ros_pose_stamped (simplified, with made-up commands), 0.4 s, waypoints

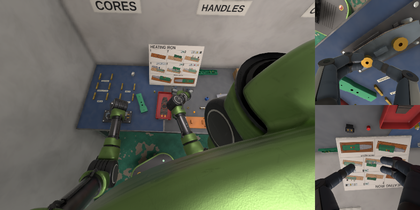R 477 -430 150, 72 -39 -57, 46 89 -3, 53, tips 0 -36 133, 12 35 134, -12 35 134. L 539 20 47, -4 -1 -100, 93 36 -4, 15, tips 0 17 129, 12 -15 130, -12 -15 130. Base. Head -28 63. Camera 89 -31 945, 39 -21 -89, -48 -88 0
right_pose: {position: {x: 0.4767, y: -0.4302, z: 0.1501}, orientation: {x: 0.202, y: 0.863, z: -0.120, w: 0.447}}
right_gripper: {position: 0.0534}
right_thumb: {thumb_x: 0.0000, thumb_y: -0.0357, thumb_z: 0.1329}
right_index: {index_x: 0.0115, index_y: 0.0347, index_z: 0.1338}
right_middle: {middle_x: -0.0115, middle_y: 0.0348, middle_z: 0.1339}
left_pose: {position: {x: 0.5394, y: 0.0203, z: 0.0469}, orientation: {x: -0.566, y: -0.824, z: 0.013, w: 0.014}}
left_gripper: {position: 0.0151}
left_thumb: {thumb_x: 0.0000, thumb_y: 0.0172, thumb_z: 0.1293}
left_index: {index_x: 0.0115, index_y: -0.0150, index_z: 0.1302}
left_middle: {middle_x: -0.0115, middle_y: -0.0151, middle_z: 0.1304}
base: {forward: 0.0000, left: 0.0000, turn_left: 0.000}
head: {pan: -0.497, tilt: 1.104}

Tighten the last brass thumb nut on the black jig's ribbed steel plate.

right_pose: {position: {x: 0.4763, y: -0.4301, z: 0.1503}, orientation: {x: 0.202, y: 0.863, z: -0.120, w: 0.448}}
right_gripper: {position: 0.0535}
right_thumb: {thumb_x: 0.0000, thumb_y: -0.0363, thumb_z: 0.1327}
right_index: {index_x: 0.0115, index_y: 0.0342, index_z: 0.1336}
right_middle: {middle_x: -0.0115, middle_y: 0.0350, middle_z: 0.1331}
left_pose: {position: {x: 0.5395, y: 0.0203, z: 0.0472}, orientation: {x: -0.764, y: -0.645, z: 0.006, w: 0.005}}
left_gripper: {position: 0.0002}
left_thumb: {thumb_x: 0.0000, thumb_y: 0.0093, thumb_z: 0.1254}
left_index: {index_x: 0.0115, index_y: -0.0115, index_z: 0.1288}
left_middle: {middle_x: -0.0115, middle_y: -0.0114, middle_z: 0.1289}
base: {forward: -0.0001, left: 0.0001, turn_left: 0.000}
